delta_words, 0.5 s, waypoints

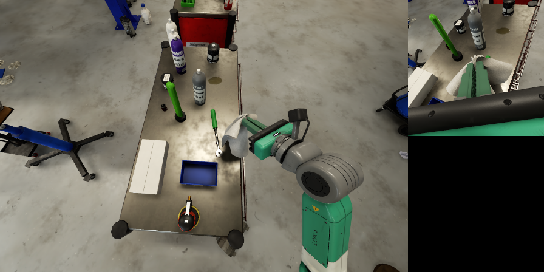R 133 372 190, -42 50 76, 88 1 48, 3. Base. Camera 1651, 0 93 36, 100 0 0

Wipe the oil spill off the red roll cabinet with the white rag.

R right 0 tipaway 0 close 3 B647500500
